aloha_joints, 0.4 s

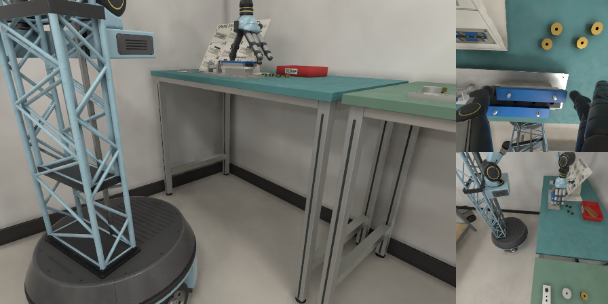R joints -18 39 -52 114 42 48 50, 609 -226 928, 1 0 -100, -32 -95 0, 152, tips 0 -89 176, 30 120 161, 0 87 178, -30 120 161. Torso joints 479. Base. Camera -510 -825 951, 80 49 -35, 53 -85 1
[-0.310, 0.685, -0.910, 1.985, 0.739, 0.834, 0.874, 1.00, 0.000, -0.089, 0.176, 0.030, 0.120, 0.161, 0.000, 0.087, 0.178, -0.030, 0.120, 0.161, 0.479, 0.000, 0.000, 0.000]

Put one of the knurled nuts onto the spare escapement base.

[-0.317, 0.675, -0.920, 1.982, 0.725, 0.845, 0.884, 1.00, 0.000, -0.089, 0.176, 0.030, 0.124, 0.158, 0.000, 0.087, 0.179, -0.030, 0.124, 0.157, 0.479, 0.000, 0.000, 0.000]
